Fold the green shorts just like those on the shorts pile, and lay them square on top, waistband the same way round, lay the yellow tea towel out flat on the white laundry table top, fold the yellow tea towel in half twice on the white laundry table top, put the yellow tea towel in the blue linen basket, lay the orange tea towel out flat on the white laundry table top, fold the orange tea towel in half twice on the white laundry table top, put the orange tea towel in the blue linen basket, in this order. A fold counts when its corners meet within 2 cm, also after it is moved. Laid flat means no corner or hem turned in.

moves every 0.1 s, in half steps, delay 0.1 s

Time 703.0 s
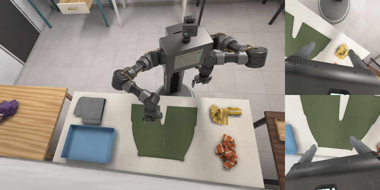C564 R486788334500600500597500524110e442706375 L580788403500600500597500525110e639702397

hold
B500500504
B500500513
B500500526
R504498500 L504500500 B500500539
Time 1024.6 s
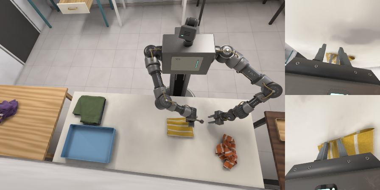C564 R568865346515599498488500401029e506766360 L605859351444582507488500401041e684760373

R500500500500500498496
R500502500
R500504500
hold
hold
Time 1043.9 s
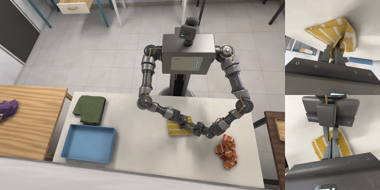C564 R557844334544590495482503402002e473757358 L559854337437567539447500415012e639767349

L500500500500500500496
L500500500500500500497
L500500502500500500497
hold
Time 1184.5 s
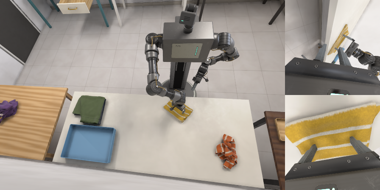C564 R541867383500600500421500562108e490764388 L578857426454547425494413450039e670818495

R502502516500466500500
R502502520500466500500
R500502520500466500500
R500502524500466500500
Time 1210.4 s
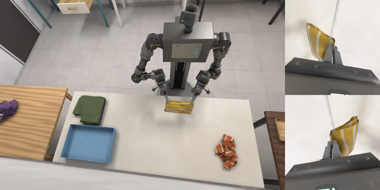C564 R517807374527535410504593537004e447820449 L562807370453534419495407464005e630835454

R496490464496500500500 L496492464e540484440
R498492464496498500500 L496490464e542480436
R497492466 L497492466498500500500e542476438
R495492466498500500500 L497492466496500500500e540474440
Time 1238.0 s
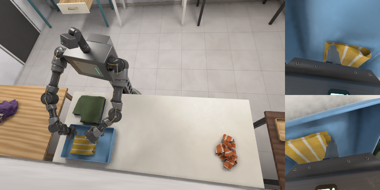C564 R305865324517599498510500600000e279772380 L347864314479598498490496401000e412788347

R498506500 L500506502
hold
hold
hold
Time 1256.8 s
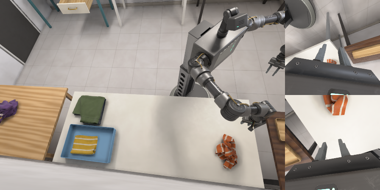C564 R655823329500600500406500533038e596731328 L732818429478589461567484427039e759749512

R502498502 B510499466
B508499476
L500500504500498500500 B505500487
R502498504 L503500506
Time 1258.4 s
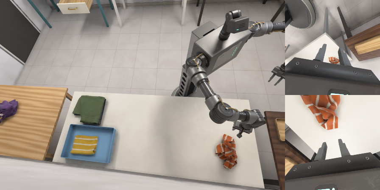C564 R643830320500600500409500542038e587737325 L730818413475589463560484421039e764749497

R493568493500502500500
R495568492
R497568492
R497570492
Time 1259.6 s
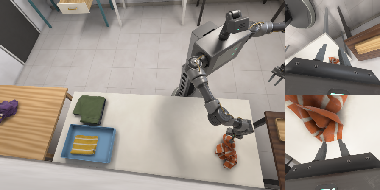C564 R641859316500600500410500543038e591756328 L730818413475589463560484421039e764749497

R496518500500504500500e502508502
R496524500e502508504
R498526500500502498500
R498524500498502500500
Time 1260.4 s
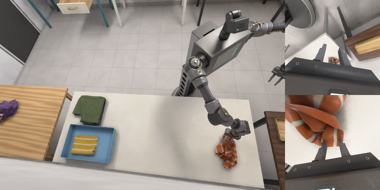C564 R640867316500600499411500545038e593761329 L730818413475589463560484421039e764749497

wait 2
R500500500
R500502500
R500504500
R500506500
hold
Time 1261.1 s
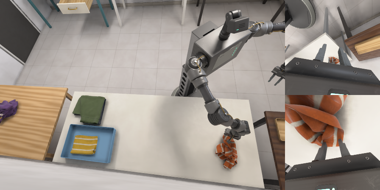C564 R640867316500600499411500546038e593761329 L730818414475589463560484421039e764749497

hold
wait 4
R500504500502500500495
hold
R500506500500500500500
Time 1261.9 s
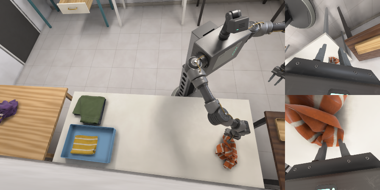C564 R640867316500600500411500546038e593761329 L730818414475589463560484421039e764749497

hold
hold
R498504500
R498504500500500500495
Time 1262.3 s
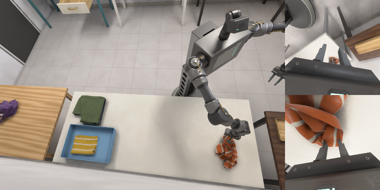C564 R641867316500600499411500545033e593761329 L730818414475589463560484421039e764749497

R498506500
hold
hold
R500504502502500500494
hold
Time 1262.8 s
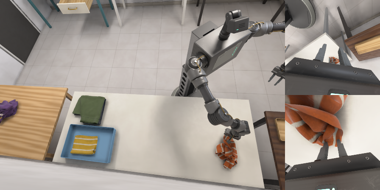C564 R641867316500600500411500546022e593761329 L730818414475589463560484421039e764749497

R498506500500500500500
hold
R498506500500500500495
hold
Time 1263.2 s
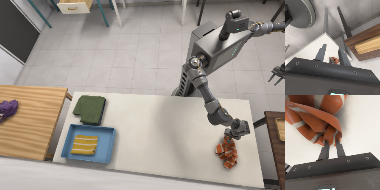C564 R640867316500600499411501546017e592761329 L730818414475589463560484421039e764749497

hold
hold
R500504500500500500495
hold
R500506500
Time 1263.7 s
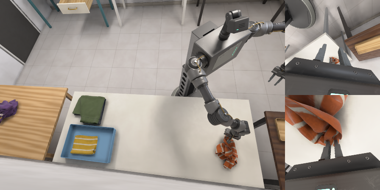C564 R641867316500600499411501546013e592761329 L730818414475589463560484421039e764749497

hold
R498504500500500500494
R498504500500500500494
R500506500500500500495
hold
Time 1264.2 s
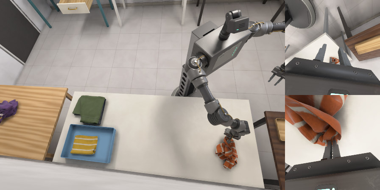C564 R641867316500600499411501546000e592761329 L730818414475589463560484421039e764749497

hold
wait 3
R500498500
R500494500
R500488498502500500500
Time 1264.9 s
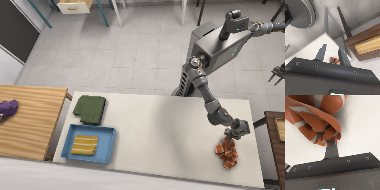C564 R641867316500600499411501546000e592761329 L730818413475589463560484421039e764749497

R498482500
R498476500
R498478502500500502500
R500482500
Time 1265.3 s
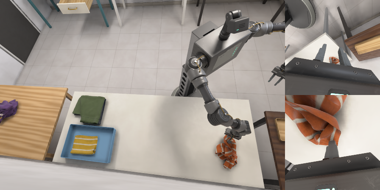C564 R640863316500600500411500546000e591758328 L730818413475589463560484421039e764749497

R502488500
R500492500
hold
hold
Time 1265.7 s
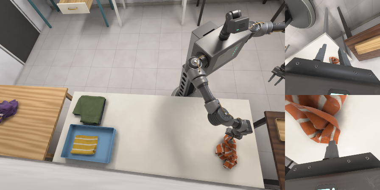C564 R640861316500600500411500546000e591757328 L730818413475589463560484421039e764749497

hold
R502502500502504500510
R506502497502506500513
R510500497500508500500
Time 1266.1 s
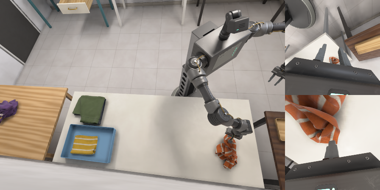C564 R641861316500600501412499547000e592757328 L730818413475589463560484421039e764749497

R510500497498512500519
R510500495500514500500
R510500495500514500509
R510502495500512500500
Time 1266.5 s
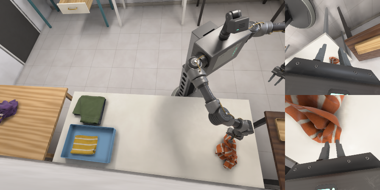C564 R643861315500600501416499554027e594758329 L730818413475589463560484421039e764749497

R508502497500512500508
R508502497500514500500
R506502499500514500508
R506504499500512500500
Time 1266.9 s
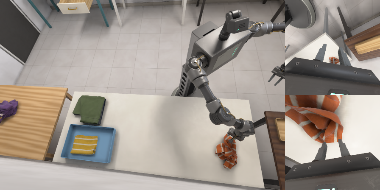C564 R645861315500600501422499562044e595759330 L730818413475589463560484421039e764749497

R504504498500512500508
R504504498500512500500
R502504498500512500500
R500508500
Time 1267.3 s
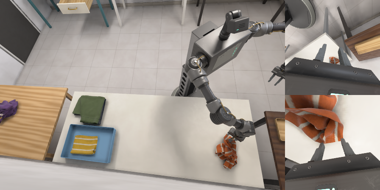C564 R645862314500600501428499569054e596761331 L730818413475589463560484421039e764749497

R500510502
R500512500
R500514500
R500514500
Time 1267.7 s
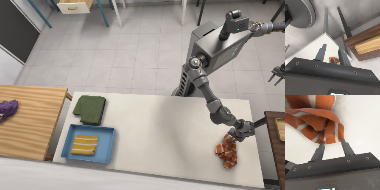C564 R645864314500600501429499570054e597763331 L730818413475589463560484421039e764749497

R500512500
R500510500
R498506500
R498504500
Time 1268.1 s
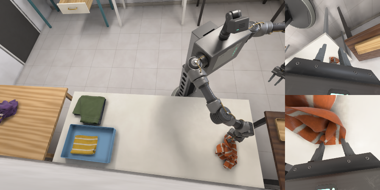C564 R646867314500600501429499570053e597764332 L730818413475589463560484421039e764749497

hold
hold
R498502500500502500500
hold
R498504500500500500500
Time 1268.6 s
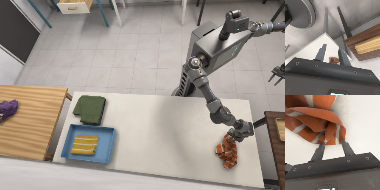C564 R646867314500600500429500571054e597764332 L730818413475589463560484421039e764749497

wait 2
R500504500
hold
R498506500
hold
R498504500502500500495
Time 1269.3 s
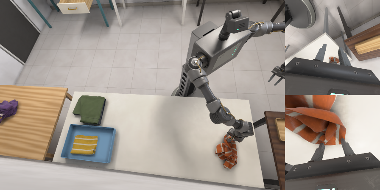C564 R646867314500600500429500570053e597764332 L730818414475589463560484421039e764749497

hold
hold
R498506502500500502500
R498506502500500502496
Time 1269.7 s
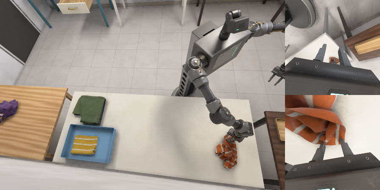C564 R646867314501600500429500570048e597764332 L730818414475589463560484421039e764749497

hold
R498504500502500500494
hold
R498506502502500502496
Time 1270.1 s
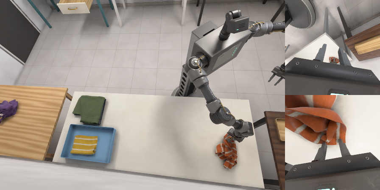C564 R646867314501600500429501570039e597764332 L730818414475589463560484421039e764749497

hold
R498506502500500502495
hold
R498504502502500500500
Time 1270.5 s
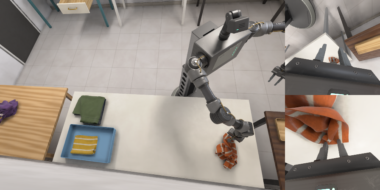C564 R646867314500600499429500570030e597764332 L730818414475589463560484421039e764749497

hold
hold
hold
R498490500
R498480500500502502504
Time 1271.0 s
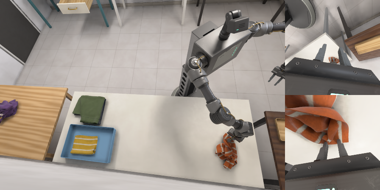C564 R646867314500600500429500570030e597764331 L730818414475589463560484421039e764749497

R500468500500506500500
R500460502502512500505
R496462502502524500500
R494472501500534500500
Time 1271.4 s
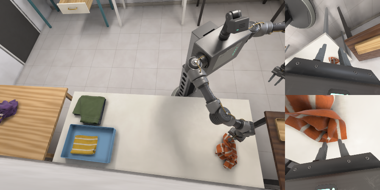C564 R645860314500600501434500575035e594760330 L730818413475589463560484421039e764749497

R492478501500538502500
R492482503500536502500
R490484503500536500503
R488484501500538500500
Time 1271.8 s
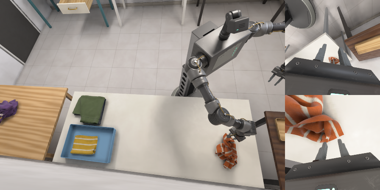C564 R644856315500600500456499590038e591759328 L730818413475589463560484421039e764749497

R486486503500538500500
R486490503500538500500
R486492503500536500500
R486494503500536502500
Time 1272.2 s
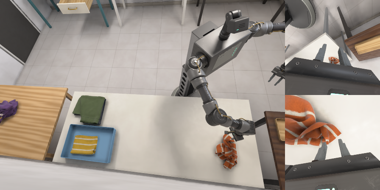C564 R641853315500600500482500598038e587759327 L730818413475589463560484421039e764749497

R486496503500538502503
R490498503500538500500e488500497
R488500503500538500500e488502497
R488500503500536500500e490500497
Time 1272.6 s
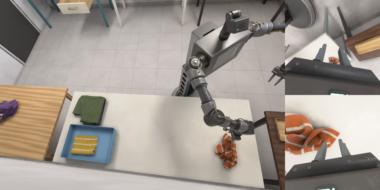C564 R639852316500600500510500600041e584760326 L730818413475589463560484421039e764749497

R488502503500538500500e488502497
R490502501500536500500e488500497
R488504503500538500500e490500497
R488502503500538500504e492496497
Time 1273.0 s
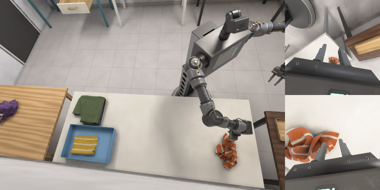C564 R636853316500600500536500593041e582760326 L730818413475589463560484421039e764749497

R488504503500536500500e490498497
R488506503500536500500e490502497
R488508503500538500500e488510499
R490508501500538500500
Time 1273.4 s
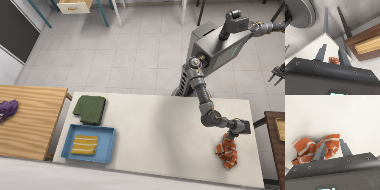C564 R634854317500600500560500580045e579761325 L730818413475589463560484421039e764749497

R492510503500530500500
R492508503500520500500
R496504502500510500500
hold
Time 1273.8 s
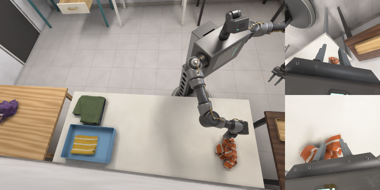C564 R632855318500600500575500567045e578763325 L730818413475589463560484421039e764749497

hold
hold
R500504498500496500500
R500510496500494500500
R502516496500490500500
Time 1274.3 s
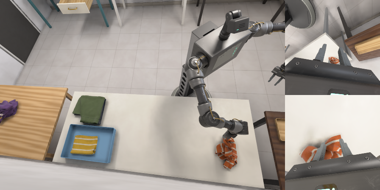C564 R632856317499600500574500567045e578763326 L730818413475589463560484421039e764749497

R504518496500486500500
R504520496500484498500
R502522498500486498500
R500524500
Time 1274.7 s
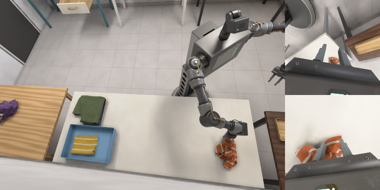C564 R633860316500600500567500574045e579765326 L730818413475589463560484421039e764749497

R498524500
R500522500
R500520500500500500500
R500518500
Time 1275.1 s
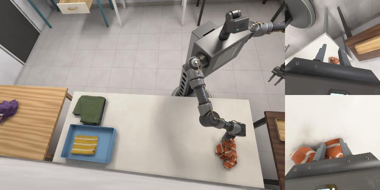C564 R633865316500600500566500575045e580768327 L730818413475589463560484421039e764749497

R498514500
hold
hold
hold
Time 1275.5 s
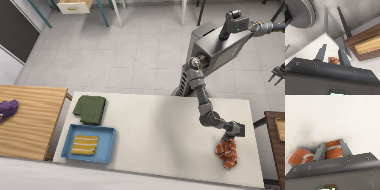C564 R633867316500600500566500576045e581769328 L730818413475589463560484421039e764749497

R500500500
R502504500
R500506500
R500508500
hold
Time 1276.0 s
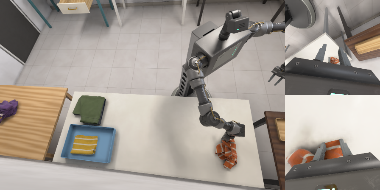C564 R633867316500600500566500575045e581769328 L730818414475589463560484421039e764749497

hold
R500506500
hold
R500506500500500500497
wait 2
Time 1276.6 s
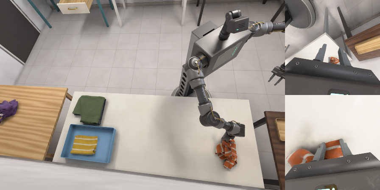C564 R633867316500600500566500575042e581769328 L730818414475589463560484421039e764749497

R498508500
R498508500502500500495
hold
R500506500
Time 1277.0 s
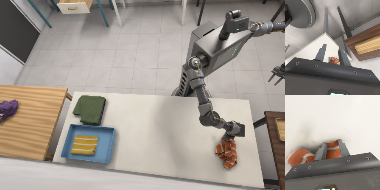C564 R633867316500600500566500575037e581769328 L730818414475589463560484421039e764749497

hold
R500508500500500500496
hold
R498506502
hold
